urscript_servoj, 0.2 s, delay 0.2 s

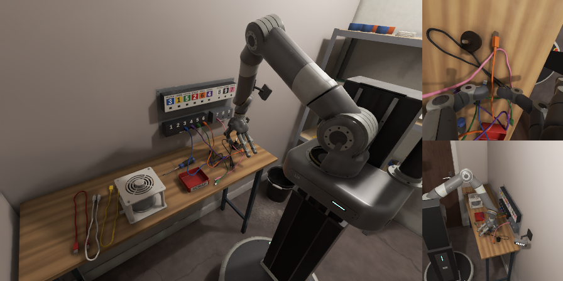R joints 83 55 -25 102 -126 -43 -43, -44 -512 908, 7 4 -100, -14 99 3, 14, tips 0 -20 158, 30 125 157, 0 18 160, -30 124 157. Torso joints 919. Base. Camera 658 162 1562, -52 -66 -55, -81 58 7
servoj([1.4519, 0.9532, -0.4404, 1.7863, -2.2068, -0.7478, -0.7455])
rq_move(231)
set_thumb([0.000, -0.020, 0.158])
set_index([0.030, 0.125, 0.157])
set_middle([0.000, 0.018, 0.160])
set_ring([-0.030, 0.124, 0.157])
set_torso([0.919])
set_base([0.000, 0.000, 0.0000])

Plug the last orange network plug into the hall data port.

servoj([1.4661, 0.9938, -0.4179, 1.7773, -2.1822, -0.7001, -0.7907])
set_ring([-0.030, 0.125, 0.157])
set_base([0.000, 0.000, -0.0003])
